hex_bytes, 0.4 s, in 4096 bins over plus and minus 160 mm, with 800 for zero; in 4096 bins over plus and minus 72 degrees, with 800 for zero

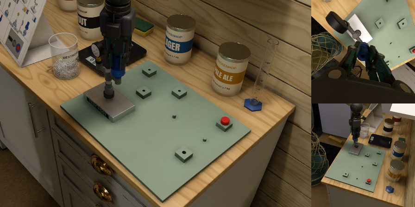R -64 613 842, -1 100 0, 98 1 -21, 25. Camera 827, 4 68 74, 100 -6 0

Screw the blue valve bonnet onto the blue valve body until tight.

8037FE8007FC80180FA71
